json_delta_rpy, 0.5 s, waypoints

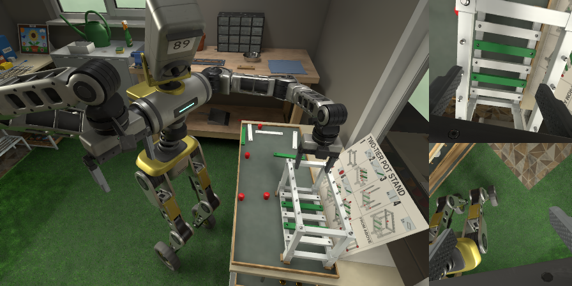R 247 -319 474, 0 0 -100, 0 -100 0, 110. L 542 150 281, 2 -2 -100, 89 46 1, 88. Base. Camera 612 -463 844, -48 59 -66, 78 62 -1

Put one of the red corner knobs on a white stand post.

{"right": {"position": {"x": -0.2, "y": 0.3, "z": 0.3}, "rotation": {"roll": -0.1, "pitch": 0.0, "yaw": 0.0}}, "left": {"position": {"x": -123.9, "y": 127.8, "z": -35.5}, "rotation": {"roll": 0.3, "pitch": 0.8, "yaw": -12.9}, "grip": 0.33}}
